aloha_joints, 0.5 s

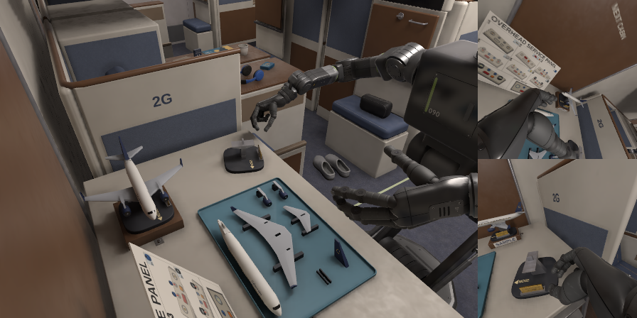R joints -22 64 22 119 -134 44 -99, 457 -412 88, 48 50 -72, 75 -66 5, 18, tips 15 30 124, 23 64 125, 6 64 125, -10 40 66, -21 39 60. L joints 63 35 -13 87 81 -76 78, 591 193 367, 7 -98 -16, -93 -13 34, 96, tips 15 12 123, 21 -106 124, 4 -106 125, -13 -107 122, -28 -104 102. Torso joints 278. Base. Camera 928 464 694, -31 -73 -60, -91 41 -3
[1.103, 0.615, -0.225, 1.521, 1.411, -1.323, 1.357, 1.00, 0.015, 0.012, 0.123, 0.021, -0.106, 0.124, 0.004, -0.106, 0.125, -0.013, -0.107, 0.122, -0.028, -0.104, 0.102, -0.376, 1.113, 0.383, 2.083, -2.337, 0.762, -1.737, 0.19, 0.015, 0.030, 0.124, 0.023, 0.064, 0.125, 0.006, 0.064, 0.125, -0.010, 0.040, 0.066, -0.021, 0.039, 0.060, 0.278, 0.000, 0.000, 0.000]

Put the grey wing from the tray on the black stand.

[1.102, 0.614, -0.224, 1.521, 1.411, -1.323, 1.356, 1.00, 0.015, 0.012, 0.123, 0.021, -0.106, 0.124, 0.004, -0.106, 0.125, -0.013, -0.107, 0.122, -0.028, -0.104, 0.102, 0.150, 1.229, -0.087, 2.122, -2.335, 0.926, -1.681, 0.73, 0.015, 0.003, 0.124, 0.023, 0.090, 0.125, 0.006, 0.090, 0.125, -0.010, 0.040, 0.066, -0.021, 0.039, 0.059, 0.279, 0.000, 0.000, 0.000]
